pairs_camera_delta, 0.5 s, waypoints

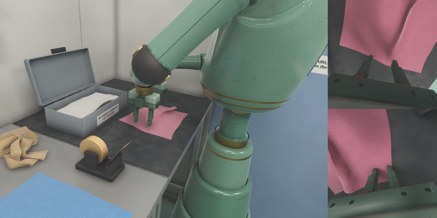R -48 -21 1084, -8 91 41, -83 -30 48, 24. L -82 48 884, -9 90 43, 93 23 -30, 48. Base. Camera 455, 9 -90 -42

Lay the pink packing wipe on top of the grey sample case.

R: position x=-22 y=+0 z=-1 rotation rx=+0.8 ry=-4.7 rz=-2.2 grip=+1 | L: position x=+0 y=+0 z=+0 | base forward=+0 left=+0 turn_left=+0.0
